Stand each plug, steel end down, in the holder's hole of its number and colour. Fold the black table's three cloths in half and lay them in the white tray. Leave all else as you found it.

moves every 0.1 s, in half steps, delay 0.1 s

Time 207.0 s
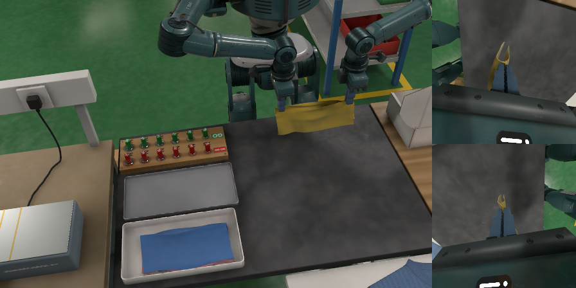C546 R534729510500600501491499600002e462654504 L587729514500600500509500400003e654653542

R494500489497500500500 L495500490497500500500
R489500479494500500500 L491500481496500499500
R485500469493500499500e485488505 L486498471493500499500
R480498460492500500500 L480498460490500499500
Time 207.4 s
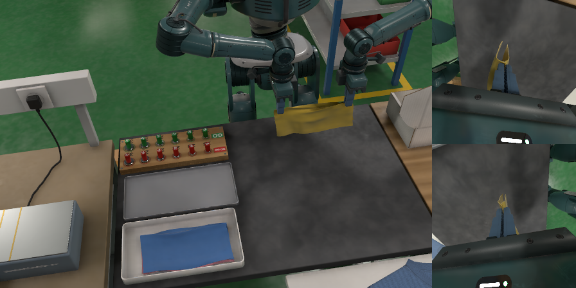C546 R533729507501600498491502600002e461654504 L585729511501600497509497400003e653653541

R476498453489500500500 L476498453489500498500
R473498444487498499500 L474498446487498499500
R471498440486500498500 L471498440486498498500
R471498437486500498500 L470498439486500498500
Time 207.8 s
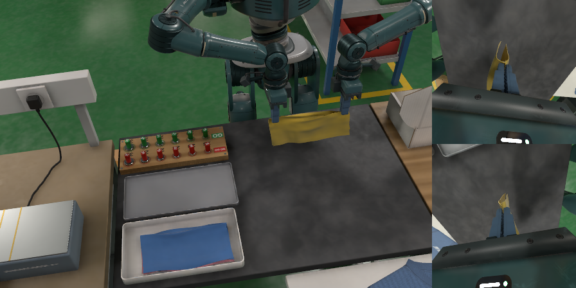C546 R527728496501599490490510599002e456652506 L580728500501599489510489401003e647653535

R469498436484500499500 L468498437484500499500e464496472
R468498437484500499500 L468496437484500499500e462494473
R470498439486500498500 L470496439484500499500e459500473
R470496439486500498500 L468496437484500499500e462502476
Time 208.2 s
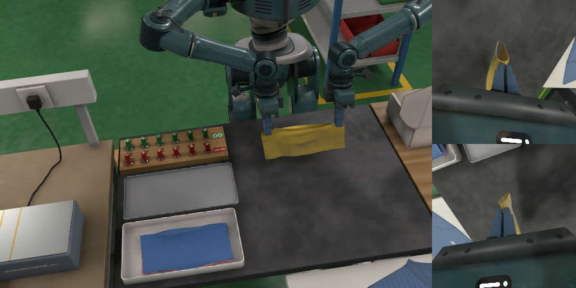C546 R520728482503598479491521597002e450652508 L573728487503598478510478403003e639653529

R471496437484500499500 L468496437484500499500e460504476
R471498437484498499500 L470496439484500499500e458500477
R471498437486498498500 L470496439484500499500e461502480
R470498439486500498500 L470496439486500498500
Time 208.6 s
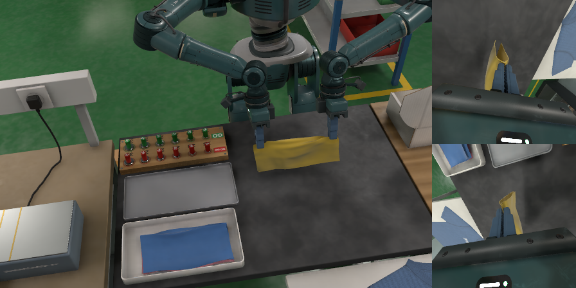C546 R514727468504595468490532594002e445652511 L566727474503595468510468406003e630653523

R470496439484500499500 L470498439484500496500
R470496439484500499500 L468496440483500498500
R471496437486500498500 L468496440484500499500
R471496437486500498500 L468496437484500499500
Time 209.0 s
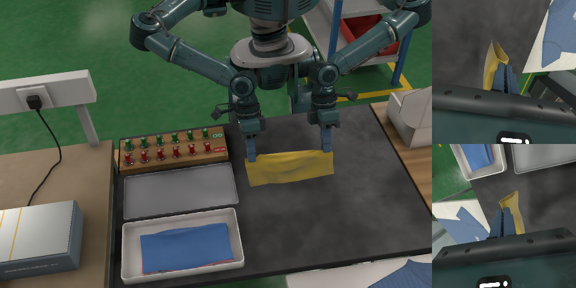C546 R507727455505591458491542590002e442654512 L559726460505590458510457410003e620655519

R471496437484500499500e494502503 L470496439484500499500
R471496443486500498500e500498500 L470496444484500499500
R476496450487500499500e500500500 L474496451487500499500
R480496460490500499500e500504500 L480496460490500499500
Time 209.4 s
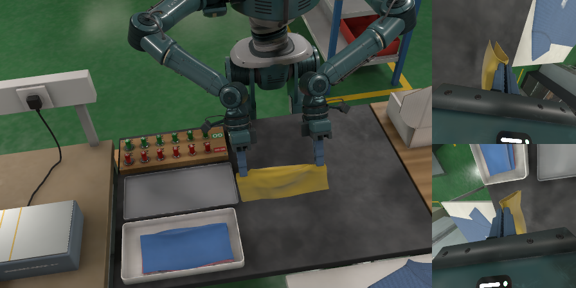C546 R500726442506586449491551586002e441654513 L552726448506585448509448415003e610657517

R486498468493500499500e500506500 L483498468492500500500
R489498476494500500500 L488500478494500500500
R494498486496500499500 L494498486496500499500
R497500494 L497498494
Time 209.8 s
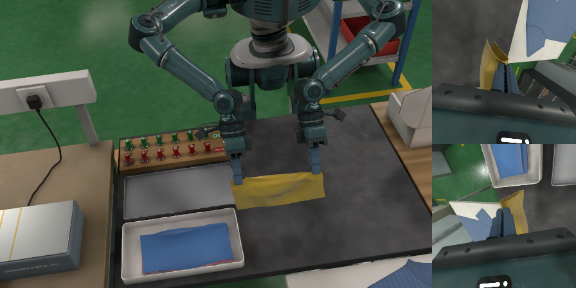C546 R497725435506583445491555583002e441655513 L549725441506583444510444418003e604659516

R499500499
hold
hold
B500499500
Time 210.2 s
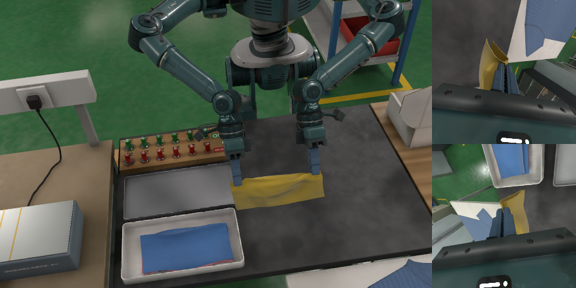C546 R497725435507583445491556583002e441656513 L549725441507582444509443418003e603660515

B500497500
B501493500
L499500499 B502488500
B503484500
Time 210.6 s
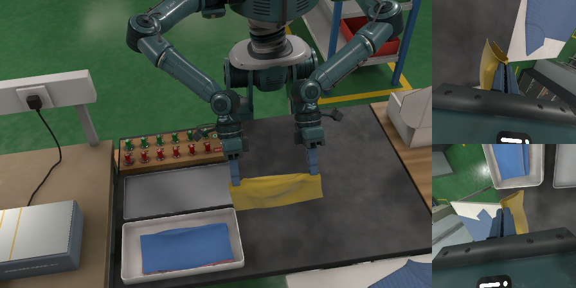C546 R495725434506583445491556583002e440656513 L547725441507582444509443418003e602660515

B503480500
B504476500
B505472500
B505470500
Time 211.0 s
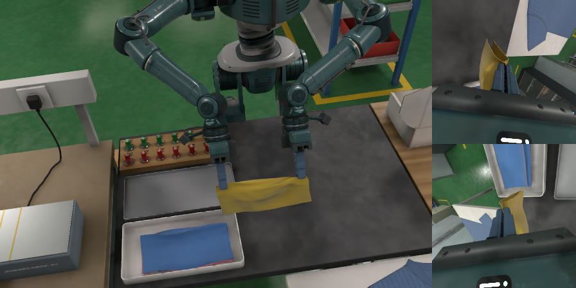C546 R486725432506583445491556583002e431656510 L538725438507582444509443418003e593660513

B505468500
B505466500
B506464500
B506463500
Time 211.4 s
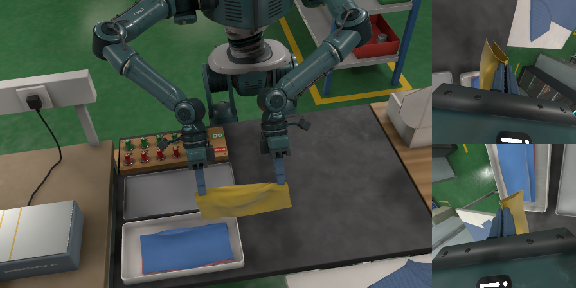C546 R472725428507583445491556583002e418656506 L523725434507582444509443418003e579660509

B506463500
B506463500
B506464500
B505465500
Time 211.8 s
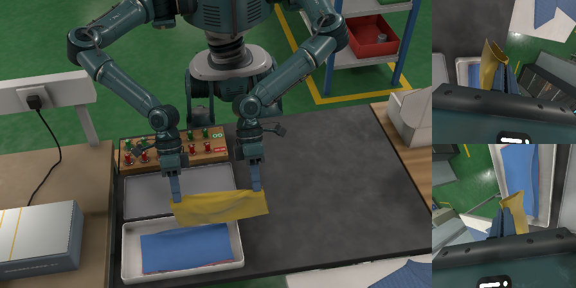C546 R456725423507583445491556583002e402656502 L507725429507582444509443418003e563660504

B505466500
B505469500
B505472500
R501500499 B504475500
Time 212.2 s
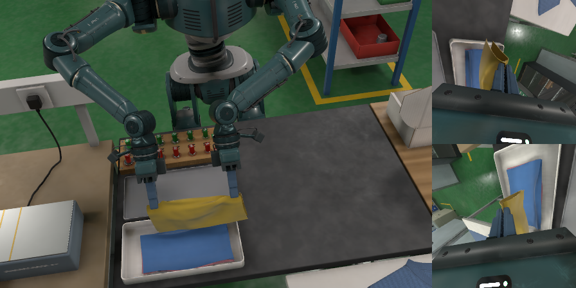C546 R441725419507583445491556583002e387656498 L493725425507582444509443418003e549660500

B503479500
B503483500
B502487500
B501491500
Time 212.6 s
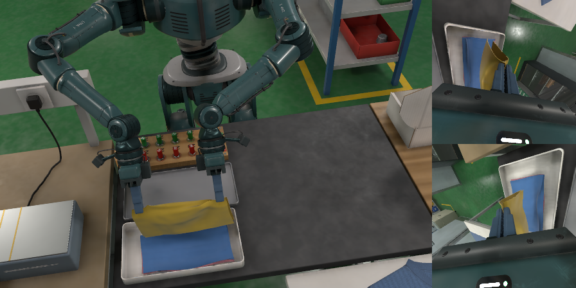C546 R433725416507583445492556583002e378656495 L485725423507582444509443418003e540660497

B501495500
hold
hold
hold
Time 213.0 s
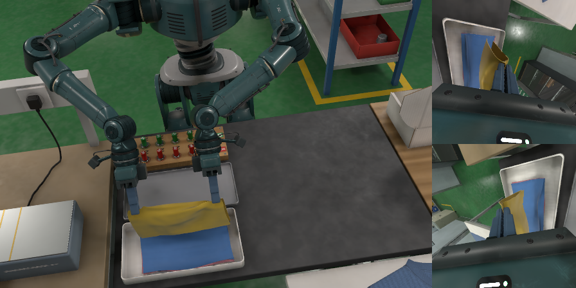C546 R431725416507583445491556583002e375656494 L483725422507582444509443418003e537660497

hold
hold
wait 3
R500504494497500500500 L500504494497500500500
R500510489496500499500 L500510489496500499500
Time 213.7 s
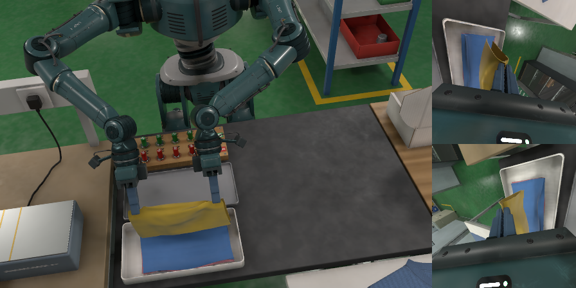C546 R431725416507583445491556583002e375656494 L483725422507582444509443418003e537660497

R502520480493500499500 L499518480493500499500
R500526473490500499500 L500524473490500499500
R500528467489500498500 L502528469489500498500
R500528467489500498500 L500528467487500499500
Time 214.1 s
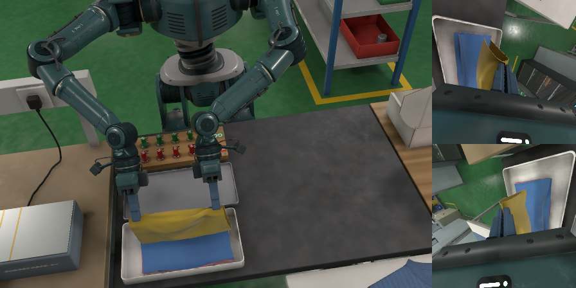C546 R431729412507580441492560580002e377659493 L483729418507580440509439421003e535663496

R502526469487500499500 L499528469487500499500
R502526469487500499500 L502526469487500499500
R503522473487500499500 L500522473487502499500
R503518479489500498500 L502518477490502499500
